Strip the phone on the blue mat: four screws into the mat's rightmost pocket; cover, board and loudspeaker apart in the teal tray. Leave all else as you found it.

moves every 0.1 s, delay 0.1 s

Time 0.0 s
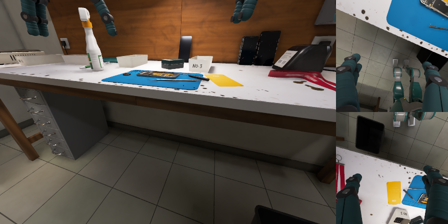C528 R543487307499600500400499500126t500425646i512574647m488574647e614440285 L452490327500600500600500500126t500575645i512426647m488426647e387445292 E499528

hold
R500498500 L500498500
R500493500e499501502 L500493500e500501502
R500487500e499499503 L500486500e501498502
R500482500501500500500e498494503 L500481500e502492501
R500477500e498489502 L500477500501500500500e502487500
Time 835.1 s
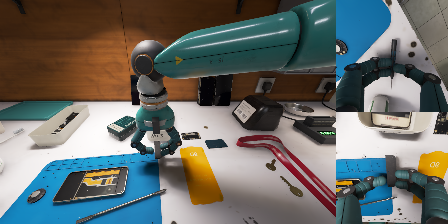C529 R493561312502600501599498513016t500481629i512514631m488514631e561489287 L407568274501600502436502423002t500511630i512492631m488492631e363463233 E499529

Ri500498499
hold
hold
hold
hold
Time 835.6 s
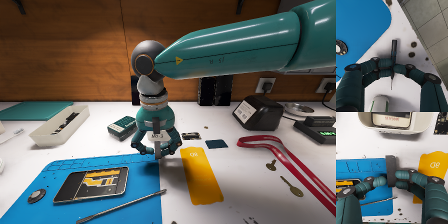C529 R493561312502600501599498513016t500481629i512514631m488514631e561489287 L407568274501600502436502423002t500511630i512492631m488492631e363463233 E499529

hold
hold
hold
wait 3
R499501500
R497506501
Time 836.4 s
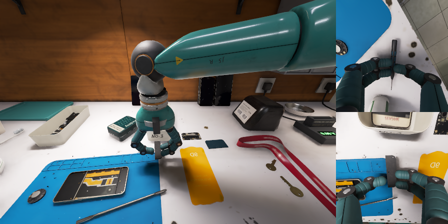C529 R493561312502600501599498513016t500481629i512514631m488514631e561489287 L407568274501600502436502423002t500511630i512492631m488492631e363463233 E499529

R495511502
R494513503
R494513503
R496509502
R499505501
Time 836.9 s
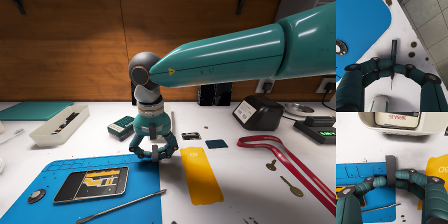C529 R490567313502600500599498513016t500481629i512514631m488514631e557492286 L407568274501600502436502423002t500511630i512492631m488492631e363463233 E499529

R500503501
R500503500
hold
hold
hold
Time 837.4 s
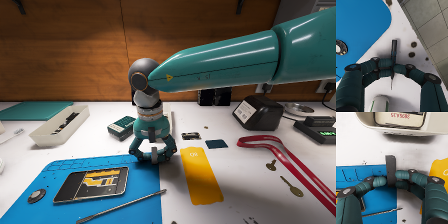C529 R490569313502600500599498513016t500481629i512514631m488514631e556493286 L407568274501600502436502423002t500511630i512492631m488492631e363463233 E499529

hold
Rt500502499m500498499
Ri500499500
Rt500502500
hold
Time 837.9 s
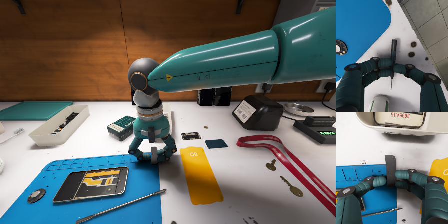C529 R490569313502600500599498513016t500481629i512514631m488514631e556493286 L407568274501600502436502423002t500511630i512492631m488492631e363463233 E499529

hold
hold
Ri500499499m500498500
hold
hold
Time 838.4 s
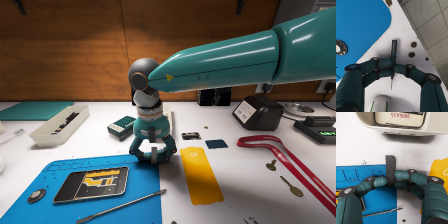C529 R490569313502600500599498513013t500482630i512513631m488512630e557493286 L407568274501600502436502423002t500511630i512492631m488492631e363463233 E499529

Ri500499500
hold
Rt500499500i500501500m500501500
Rt500498500i500502500m500502500
Rt500497500i500503500m500503500
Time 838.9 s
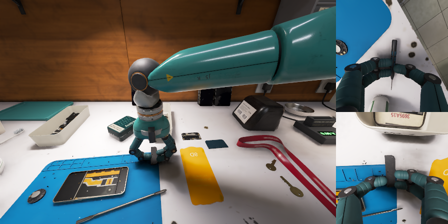C529 R490569313502600500599498513013t500482630i512513630m488512631e557493286 L407568274501600502436502423002t500511630i512492631m488492631e363463233 E499529

Rt500499500i500504500m500504500
Rt500501500
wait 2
Rm500501500
hold
R500499500
R500497500t500499500i500501500m500502500
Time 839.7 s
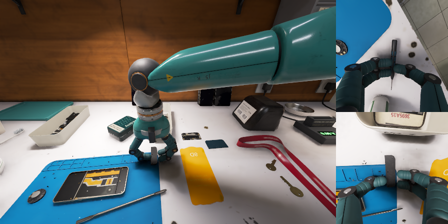C529 R490569313502600500599498513018t500482630i512517630m488517631e557493286 L407568274501600502436502423002t500511630i512492631m488492631e363463233 E499529

Rt500496500i500504500m500504500
Rm500504500
hold
Li500505497
hold
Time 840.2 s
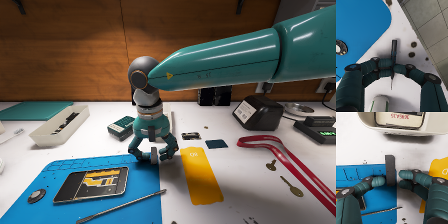C529 R490568313502600500599498513026t500478630i512521630m488521631e557492286 L407568274501600502436502423002t500511630i512492631m488492631e363463233 E499529

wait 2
R499500505
R499500510500501500500
R498500512
R498500511500501500500
R499501507
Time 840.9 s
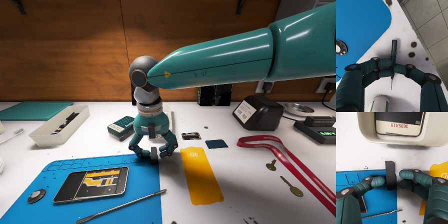C529 R489568317502600500599498512026t500478630i512521630m488521631e555492286 L407568274501600502436502423002t500511630i512492631m488492631e363463233 E499529

R500502502
R500502500
hold
hold
Rt500506500i500496500m500496500
Rt500507500i500495500m500495500
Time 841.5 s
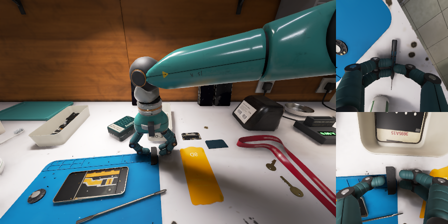C529 R489568318502600500599498511026t500478630i512521630m488521631e553492286 L407568274501600502436502423002t500511630i512492631m488492631e363463233 E499529

Rm500495500
Ri500495500m500495500
Rt500502500i500495500m500495500
Rt500502500i500495500m500495500
Rt500500499i500498500m500498500
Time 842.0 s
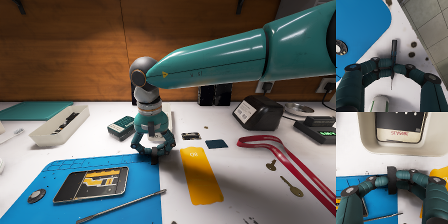C529 R489568318502600500599498511013t500485630i512515630m488515631e553492286 L407568274501600502436502423002t500511630i512492631m488492631e363463233 E499529

Ri500499499m500499499
Rt500502497m500499498
Rt500503498i500498499m500497498
Rm500497499
Rt500503499
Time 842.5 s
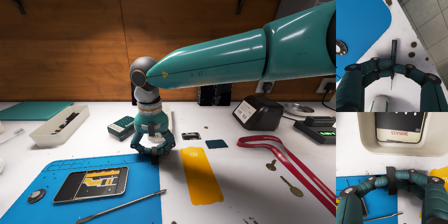C529 R489568318502600500599498511012t500484629i512514631m488514631e553492286 L407568274501600502436502423002t500511630i512492631m488492631e363463233 E499529

hold
hold
R500498500
R500495500
R500490500
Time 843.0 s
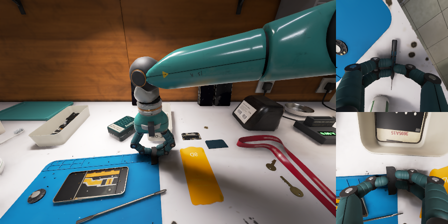C529 R489568318502600500599498511012t500484630i512514631m488514631e553492286 L407568274501600502436502423002t500511630i512492631m488492631e363463233 E499529

R500488500
R500492500
hold
hold
R498497500503489500500
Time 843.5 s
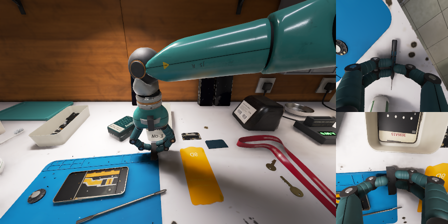C529 R489564318502600500599498511012t500484630i512514631m488514631e554490287 L407568274501600502436502423002t500511630i512492631m488492631e363463233 E499529

R495494500506478501500
R492494499508474502500
R491495498508474503500
R491495499507474504500
R490496500506474504500
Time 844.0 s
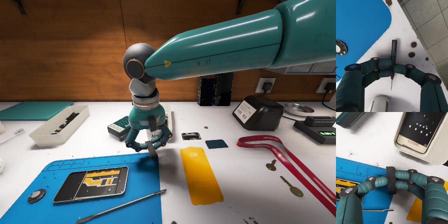C529 R486562318497599511589498545012t500484630i512514631m488514631e557487288 L407568274501600502436502423002t500511630i512492631m488492631e363463233 E499529

R489497499506475505500
R489497499506475506500
R489497499505474507500
R488498500504474507500
R488499501504474507500
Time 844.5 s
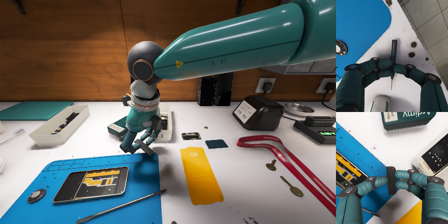C529 R480560318480597517558498581012t500484630i512514631m488514631e561486288 L407568274501600502436502423002t500511630i512492631m488492631e363463233 E499529

R488499501503474507500
R489499501502475508500
R489500501502475508500
R489500501501474508500
R489500501500474509500
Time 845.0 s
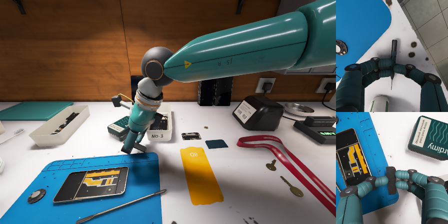C529 R473559318461592508514498599012t500484630i512514631m488514631e564488288 L407568274501600502436502423002t500511630i512492631m488492631e363463233 E499529

R490502501500474509500
R491503502499474508500
R493504503499473507500
R494505502498475507500
R496503500499485504500
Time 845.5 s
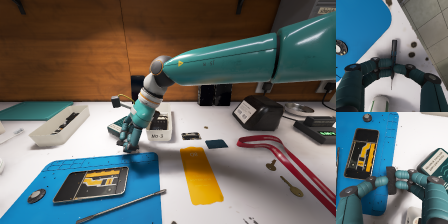C529 R467560319449584483466498594012t500484630i512514631m488514631e556494286 L407568274501600502436502423002t500511630i512492631m488492631e362463233 E499529

R498501500
R500500501501499500500
hold
R500500500500500500500
hold
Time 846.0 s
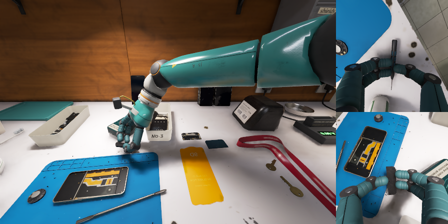C529 R466561318449582475454498589012t500484630i512514631m488514631e551495285 L407568274501600502436502423002t500511630i512492631m488492631e363463233 E499529

R500502500
R500504500
R500504500t500502499i500497498m500497498
hold
hold
hold
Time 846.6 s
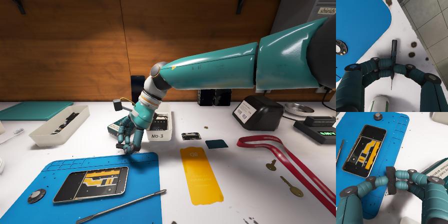C529 R466562319449582475454498589012t500484630i512513630m488513631e550496284 L407568274501600502436502423002t500511630i512492631m488492631e363463233 E499529

hold
R500501500
R500502500
R500502500
R500502500
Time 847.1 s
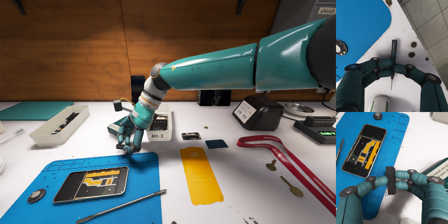C529 R466563318449582475454498589012t500484630i512513630m488513630e550496284 L407568274501600502436502423002t500511630i512492631m488492631e363463233 E499529

R500502500
R500503500
hold
R500500500
hold
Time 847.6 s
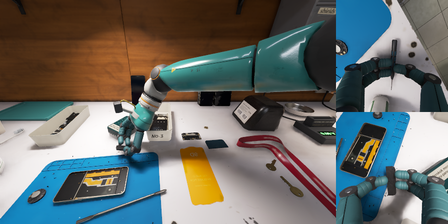C529 R466564319449582475454498589012t500484630i512513630m488513630e550496284 L407568274501600502436502423002t500511630i512492631m488492631e363463233 E499529

R500499500
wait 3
R500498500
R500497500
R501497498
R502499496
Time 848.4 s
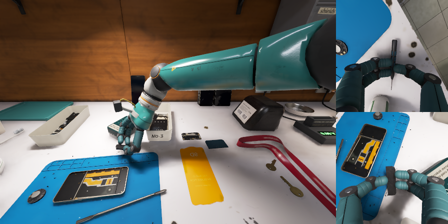C529 R466563318449582475454498589012t500484630i512513630m488513630e550496284 L407568274501600502436502423002t500511630i512492631m488492631e363463233 E499529

R502500496
R502501497
R501500497
hold
R500500500
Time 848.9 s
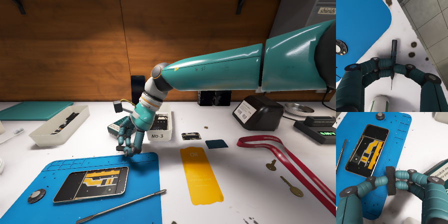C529 R467563317449582476454497589012t500484630i512513630m488513630e553496284 L407568274501600502436502423002t500511630i512492631m488492631e363463233 E499529

hold
Rt500504498i500498500m500498500
R500501500
hold
R500502500
hold
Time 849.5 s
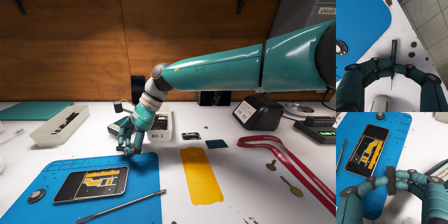C529 R467563317449582475454498589012t500484630i512514631m488513631e553496284 L407568274501600502436502423002t500511630i512492631m488492631e363463233 E499529

hold
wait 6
R501500500
R502500500
hold
R501500500
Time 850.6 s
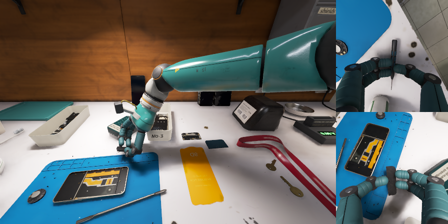C529 R468563317449582475454498589012t500484630i512514631m488513631e553496284 L407568274501600502436502423002t500511630i512492631m488492631e363463233 E499529

R501500501
R502500501
hold
R501500500
hold
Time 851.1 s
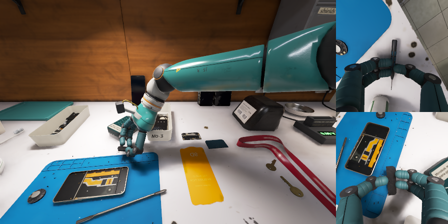C529 R468563317449582475454498589012t500484630i512514631m488513631e553496284 L407568274501600502436502423002t500511630i512492631m488492631e363463233 E499529

hold
R500499500
R500497500
R498497499
R496499499
R495500498
R495500499
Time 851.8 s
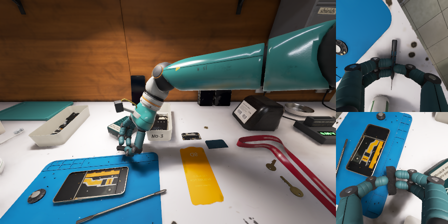C529 R467562317449582475454498589012t500484630i512514631m488513631e553496284 L407568274501600502436502423002t500511630i512492631m488492631e363463233 E499529

R497500499
hold
hold
R500500502499504501500
R500499505499509502500
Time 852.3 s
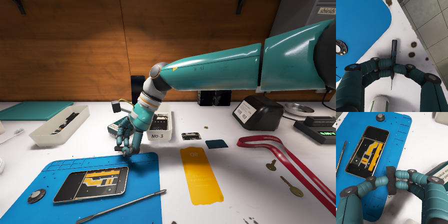C529 R466562316449582475454498589012t500484630i512514631m488513631e552496284 L407568274501600502436502423002t500511630i512492631m488492631e363463233 E499529

R500499506499511502500t500502499i500497498m500497498
R501500506499511501500
R500500505500509501500
R500501503500507501500
R501502503500506500500
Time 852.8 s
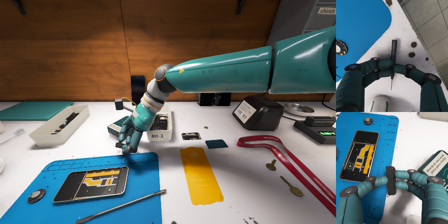C529 R466562319443581484470498595012t500484630i512513630m488513631e557497284 L407568274501600502436502423002t500511630i512492631m488492631e363463233 E499529

R501502502500505500500
R500500502500503500500
hold
hold
hold
